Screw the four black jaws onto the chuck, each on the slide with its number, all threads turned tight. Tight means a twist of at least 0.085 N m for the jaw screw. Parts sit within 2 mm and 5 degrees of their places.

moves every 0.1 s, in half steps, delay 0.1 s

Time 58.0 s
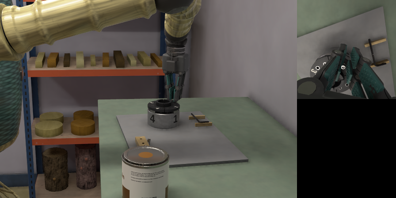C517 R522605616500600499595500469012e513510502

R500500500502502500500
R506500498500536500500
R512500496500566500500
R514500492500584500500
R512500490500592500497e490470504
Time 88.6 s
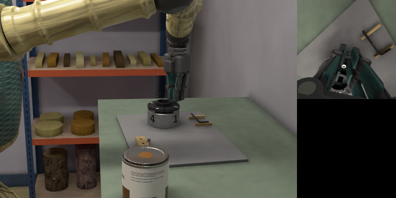C517 R523605615500600500579500439012e513509501

R486500506500422500500
R490500502500448500500
R494500502500472500500
hold
hold
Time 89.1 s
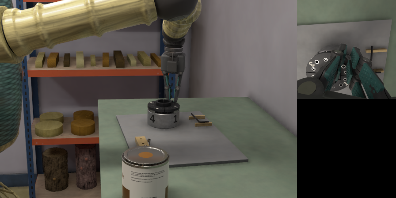C517 R521605616500600500599500488012e514513501

hold
hold
R504500500500518500495
R506500498500538500500
R510500496500562500500
R514500492500582500500
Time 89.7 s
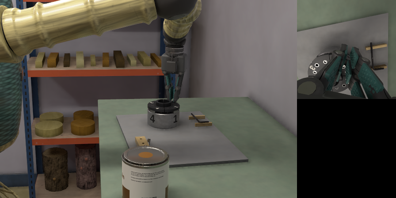C517 R522606616500600500595500469009e514512501

R514500490500592500497
R512500488500592500500
R510500486500592500500e490468498
R506500484500592500500
R504500484500586500500
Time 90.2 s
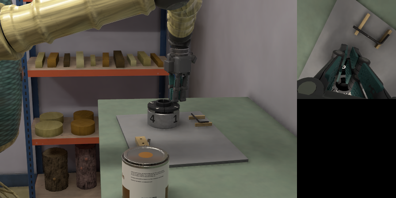C517 R525606613500600500539501408009e512507501

R500500486498578500500
R500500490498558500500
R498500494500532500504
R498500502500494500500
R498500508498460500500
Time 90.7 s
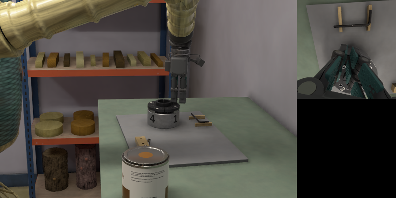C517 R525606610500600501489500401013e511501500

R498498514498426500500
R494500518500404500500
R492500518500394500500
R488500514500392500500
R486500512500394500500
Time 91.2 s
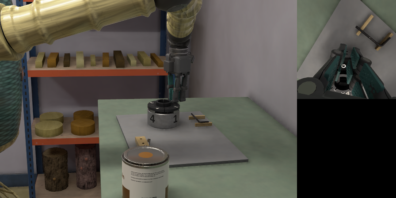C517 R524606614500600500562500422013e513508501

R484500508500398500500e506520500
R486500506500416498500e504512500
R488500502500442498487e502506498
R494500500500478500500
R502500500500512500500
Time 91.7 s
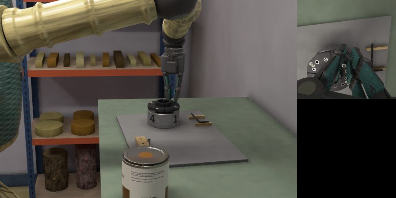C517 R521606616501600500599499484009e514512501

R508500498500542500500
R510500496500564500500
R512500494500574500500
R510500494500572500500
R508498494500558500500
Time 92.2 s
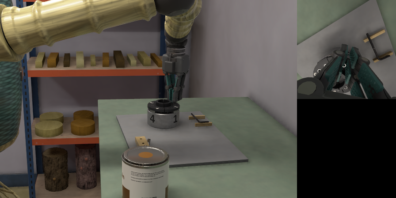C517 R523606615500600500580500440008e514510501

R504498496500538500500
R502498498500520500500
R502498500500508500500
hold
R500498500
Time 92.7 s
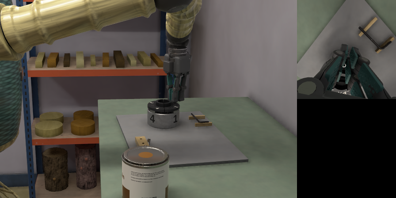C517 R524606614500600500562500421008e513508501

hold
R502498498500510500500
R502498496500526500500
R504498496500534500500
R504498494500536500500
R502498494500540500500
